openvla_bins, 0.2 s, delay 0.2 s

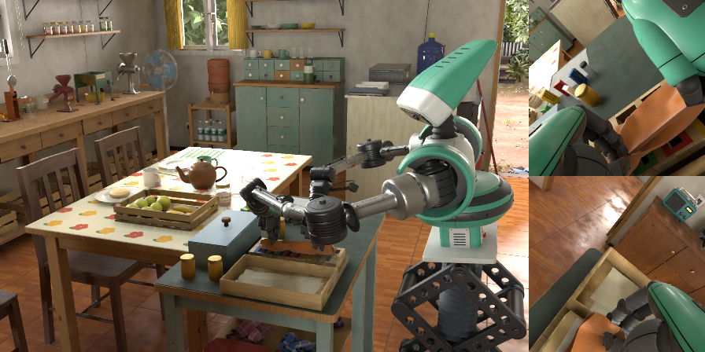R 165 213 1686, 2 95 30, -34 29 -90, 0, tips 19 41 123, 27 52 125, 6 45 125, -11 43 56, -22 42 51. L 25 201 1738, 3 96 29, -35 28 -89, 0, tips 18 -41 123, 22 -56 124, 7 -51 125, -10 -43 56, -22 -42 51. Base. Camera 1594, -2 -96 -29

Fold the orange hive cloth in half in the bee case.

120 135 111 128 128 128 0 128 128 128 128 128 128 128 128 128 128 128 128 128 128 128 120 136 112 128 128 128 0 128 128 128 128 128 128 128 128 128 128 128 128 128 128 128 128 128 128
